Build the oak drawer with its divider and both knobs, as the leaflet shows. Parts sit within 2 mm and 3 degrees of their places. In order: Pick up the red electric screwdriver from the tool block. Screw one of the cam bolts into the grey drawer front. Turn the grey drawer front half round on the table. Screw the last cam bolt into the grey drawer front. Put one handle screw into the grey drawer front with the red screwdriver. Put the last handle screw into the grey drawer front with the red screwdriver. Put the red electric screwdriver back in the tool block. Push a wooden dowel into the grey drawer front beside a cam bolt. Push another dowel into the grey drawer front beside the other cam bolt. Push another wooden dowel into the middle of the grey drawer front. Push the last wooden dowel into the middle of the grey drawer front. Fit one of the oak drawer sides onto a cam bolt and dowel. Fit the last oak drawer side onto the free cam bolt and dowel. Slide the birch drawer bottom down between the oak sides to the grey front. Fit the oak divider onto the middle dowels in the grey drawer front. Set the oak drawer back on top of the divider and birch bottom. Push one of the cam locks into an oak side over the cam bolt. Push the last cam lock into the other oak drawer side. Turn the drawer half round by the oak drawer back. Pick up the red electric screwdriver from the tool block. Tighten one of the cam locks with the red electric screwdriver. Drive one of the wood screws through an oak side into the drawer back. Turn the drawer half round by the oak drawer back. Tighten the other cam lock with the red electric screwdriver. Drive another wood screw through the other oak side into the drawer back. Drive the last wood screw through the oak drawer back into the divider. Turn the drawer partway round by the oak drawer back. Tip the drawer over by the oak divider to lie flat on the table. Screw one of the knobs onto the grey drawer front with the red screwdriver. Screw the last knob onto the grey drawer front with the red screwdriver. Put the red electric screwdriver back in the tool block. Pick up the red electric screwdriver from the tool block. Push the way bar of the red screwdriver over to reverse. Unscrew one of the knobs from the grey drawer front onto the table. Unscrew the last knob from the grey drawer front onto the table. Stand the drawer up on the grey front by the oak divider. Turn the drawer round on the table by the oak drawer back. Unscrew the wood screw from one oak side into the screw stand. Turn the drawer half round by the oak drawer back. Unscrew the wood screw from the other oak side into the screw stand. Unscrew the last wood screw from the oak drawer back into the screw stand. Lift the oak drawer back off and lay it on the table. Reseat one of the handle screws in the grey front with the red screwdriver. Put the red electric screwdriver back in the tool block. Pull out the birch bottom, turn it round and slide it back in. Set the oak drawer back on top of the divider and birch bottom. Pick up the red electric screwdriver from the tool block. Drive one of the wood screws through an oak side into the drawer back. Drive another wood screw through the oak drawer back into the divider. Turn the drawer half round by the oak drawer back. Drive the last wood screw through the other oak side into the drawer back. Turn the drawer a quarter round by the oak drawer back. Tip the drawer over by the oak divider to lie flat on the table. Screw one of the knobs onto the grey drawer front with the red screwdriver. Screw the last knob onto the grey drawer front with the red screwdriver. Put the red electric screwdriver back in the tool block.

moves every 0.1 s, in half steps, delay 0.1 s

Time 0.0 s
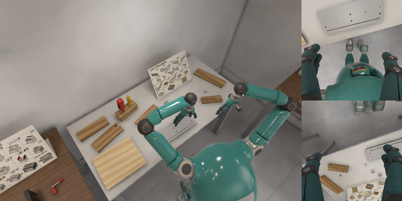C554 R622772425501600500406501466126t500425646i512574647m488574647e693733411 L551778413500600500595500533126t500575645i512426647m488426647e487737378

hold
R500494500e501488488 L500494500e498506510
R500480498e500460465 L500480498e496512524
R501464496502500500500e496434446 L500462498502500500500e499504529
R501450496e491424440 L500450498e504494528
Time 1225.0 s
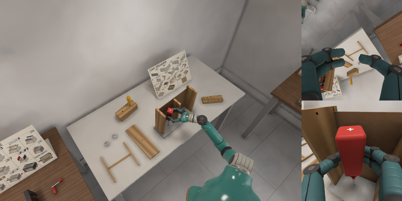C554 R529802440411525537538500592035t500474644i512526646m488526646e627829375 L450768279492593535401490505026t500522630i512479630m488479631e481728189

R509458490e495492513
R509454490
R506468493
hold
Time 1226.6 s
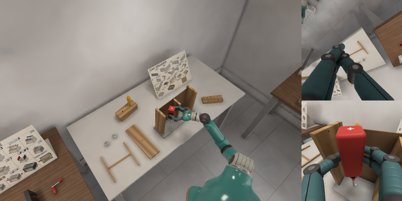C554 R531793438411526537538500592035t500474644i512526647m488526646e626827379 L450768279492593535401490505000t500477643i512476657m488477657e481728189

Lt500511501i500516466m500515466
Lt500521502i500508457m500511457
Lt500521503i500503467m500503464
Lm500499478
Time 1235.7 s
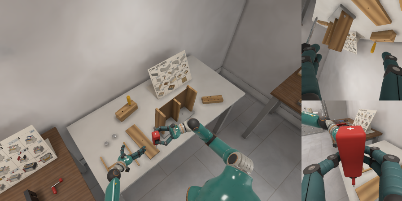C554 R502766375407525475474500597035t500474644i512526647m488526645e598814393 L465788370536541583408530525126t500575646i512426646m488426646e456751249

L488480419483498512500
L486476402478496515500
L485474396476496515500
L483474395476496515500
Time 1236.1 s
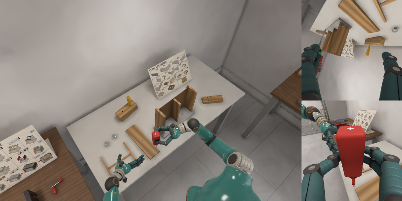C554 R502766375407525475474500596035t500474644i512526647m488526645e598814393 L463785354530553579405524520126t500575646i512426646m488426646e458738236

L483476397476496515500
L485474398477496517500
L485474398477498517500
L485474398476498515500
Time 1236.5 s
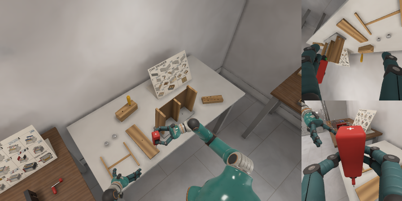C554 R502766375407525475474500596035t500474644i512526647m488526645e598814393 L459780332520569570402515513126t500575646i512426646m488426646e465727219

L484476400476496515500
L484476400476496515500
L485474398476496515500
L483474395476496517500
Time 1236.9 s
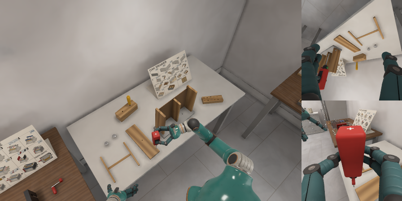C554 R502766375407525475474500596035t500474644i512526647m488526645e598814393 L455774307508583556400505508126t500575646i512426646m488426646e472725204

L485476398476498517500
L485476404476498515500
L487478415478498513500
L490484438485498511500
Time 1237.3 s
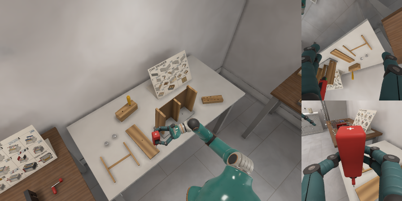C554 R502766375407525475474500596035t500474644i512526647m488526645e598814393 L451769285496591541400494505126t500575646i512426646m488426646e479728192

L495490462490498506500
L496496483
L499498496
hold
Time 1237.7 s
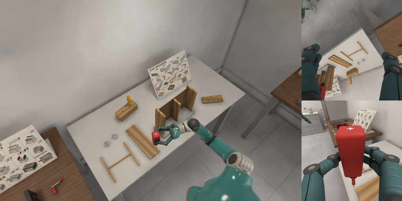C554 R502766375407525475474500597035t500474644i512526647m488526645e598814393 L450768277492593536401490505126t500575646i512426646m488426646e482730188

hold
B501500500
B508504500
B521510500
B535516501
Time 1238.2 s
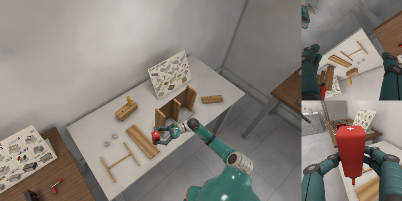C554 R502765375406525475474499597035t500474644i512526647m488526645e596814393 L450767278492593536401490505126t500575646i512426646m488426646e480729189

B546520501
B551522501
B548521501
B540518501
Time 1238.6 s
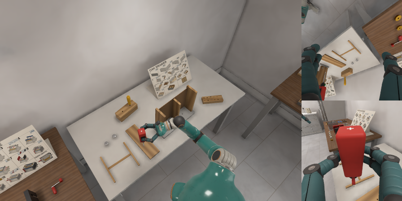C554 R478766381407525475474500596035t500474644i512526647m488526645e577814398 L427768283492593536401490504126t500575646i512426646m488426646e462729193

B528512500
B513506500
hold
hold
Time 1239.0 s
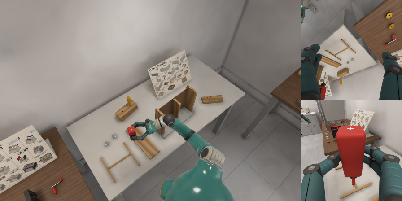C554 R466766383407525474473500596035t500474644i512526647m488526645e563814401 L415768286493593536401491504126t500575646i512426646m488426646e448729197

hold
hold
hold
hold
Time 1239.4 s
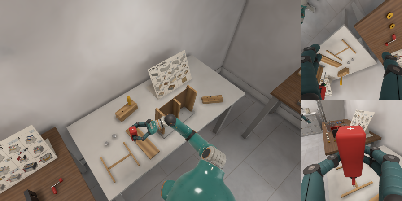C554 R468766383407525474473500596035t500474644i512526647m488526645e564814401 L417768285492593536401490504126t500575646i512426646m488426646e449729196

hold
hold
hold
hold
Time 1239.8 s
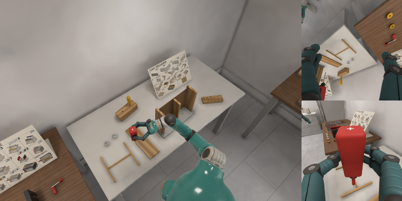C554 R468766383407525474473500596035t500474644i512526647m488526645e564814401 L417768285492593536401490504126t500575646i512426646m488426646e448729196

Re519486517
Re539468534
Re550456542
Rt500542477m500464484e552450543
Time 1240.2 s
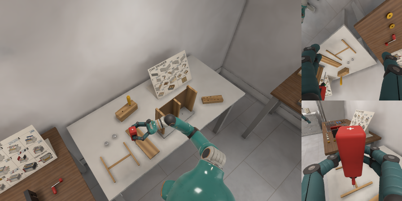C554 R468765383407525475474499596035t500474644i512526647m488526645e568811405 L417768285492593536401490504126t500575646i512426646m488426646e448729196

Re548446540
Re545442535
R500498498e544438533
Re540436530
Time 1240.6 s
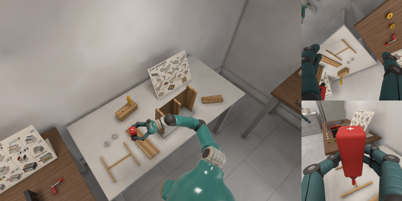C554 R468766383407525475474500597035t500474644i512526647m488526645e578799413 L417768285492593536401490504126t500575646i512426646m488426646e448729196

Re537434525
R502496500e532438520
R500484500491498502500e516460512
R497470497481496502500
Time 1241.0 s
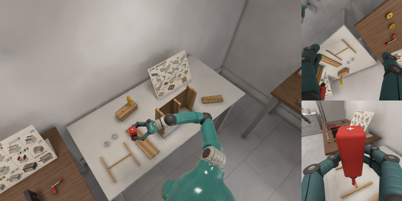C554 R468765383406525475474500597035t500474644i512526647m488526645e586785418 L417768285492593536401490504126t500575646i512426646m488426646e449729196

R493442496464494504500
R489414495449494507500
R487400495441492507500
R487396495437492508500
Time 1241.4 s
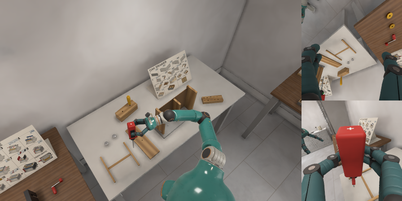C554 R466751382407512465469528591035t500474644i512526647m488526645e582784419 L417768285492593536401490504126t500575646i512426646m488426646e448729196

R488398499437490506500
R489398502437488506500
R492404508439488504500
R496408516439488504500
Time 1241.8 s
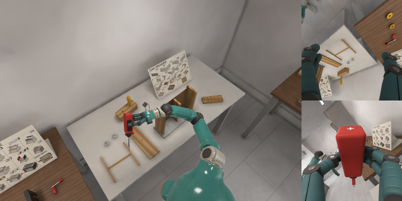C554 R464728381410490457461564566035t500474644i512526647m488526645e571785419 L417768285492593536401490504126t500575646i512426646m488426646e448729196

R498410518439486504500
R498408518439484504500
R497410522439482504500
R498414526439482504500
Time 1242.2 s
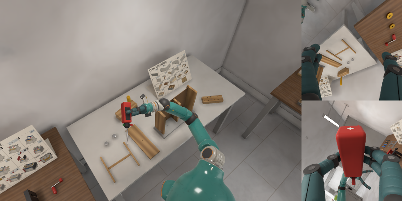C554 R463710385415470457455583532035t500475644i512526647m488526645e562784418 L417768285492593536401490504126t500575646i512426646m488426646e448729196

R500422533440480502500
R503426538440478502500
R503430542439476504500
R503432542441476505500
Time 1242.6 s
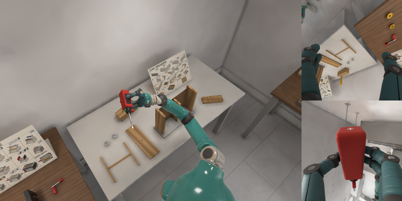C554 R464693392422450462452586485035t500474644i512526647m488526645e555781417 L417768285492593536401490504126t500575646i512426646m488426646e448729196

R502436544441476505500
R502440546441476505500
R500452551441474505500
R501460556441472507500
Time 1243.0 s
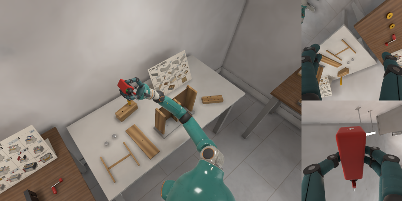C554 R464677403431431477457565437035t500474644i512526647m488526645e551777417 L417768285492593536401490504126t500575646i512426646m488426646e448729196

R498468559443472507500
R498470559443472507500
R498474559443472507500
R500476560444472510500
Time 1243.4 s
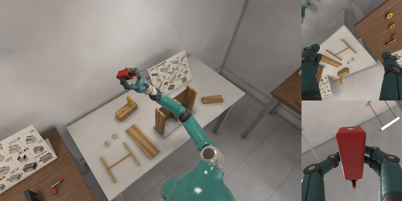C554 R464671414437422492469534411035t500474644i512526647m488526645e550773417 L417768285492593536401490504126t500575646i512426646m488426646e448729196

R496490561446472510500
R494500560446472512500
R492508562446470512500e479508491
R491512564445470514500e480510489
